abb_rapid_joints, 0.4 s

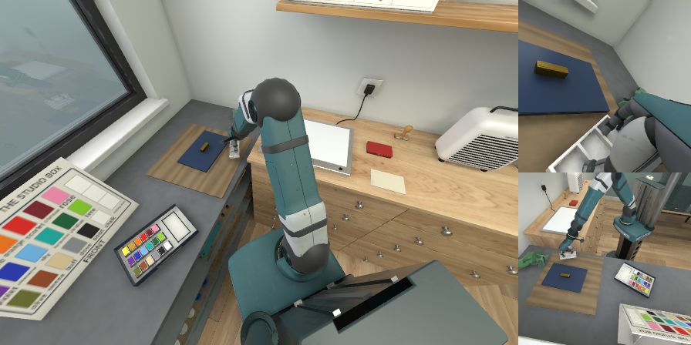R joints -1 34 107 3 4, 650 27 57, 0 4 -100, 100 -4 0, 27, tips 15 18 125, 15 74 125, 6 45 63. Torso joints 568. Base. Camera 9 145 710, 54 -22 -81, -37 -93 0
MoveAbsJ [-0.9,33.7,106.6,2.6,3.8], vmax, fine, tool0;
g_MoveTo 26.5;
Set_thumb [15.0,17.7,124.6];
Set_index [15.2,73.9,125.2];
Set_middle [6.2,44.5,63.4];
Set_torso [567.7];
Set_base [0.0,0.0,0.0];

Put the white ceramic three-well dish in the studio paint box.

MoveAbsJ [-8.9,26.5,118.3,-2.1,5.4], vmax, fine, tool0;
g_MoveTo 11.9;
Set_thumb [15.8,27.9,123.2];
Set_index [16.2,64.2,123.7];
Set_middle [6.2,44.5,63.9];
